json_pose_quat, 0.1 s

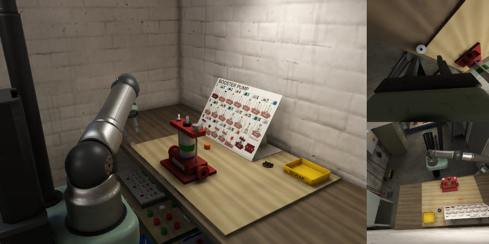R 349 521 70, 1 -52 -85, 71 -60 37, 48. Base. Camera -92 -689 597, 48 80 -35, 85 -52 -1
{"arm": {"position": [0.349, 0.521, 0.070], "rotation": [0.251, 0.887, 0.373, -0.102], "gripper": 0.048}, "base": [0.000, 0.000, 0.000]}

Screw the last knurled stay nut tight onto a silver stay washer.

{"arm": {"position": [0.349, 0.520, 0.050], "rotation": [0.217, 0.896, 0.377, -0.090]}}
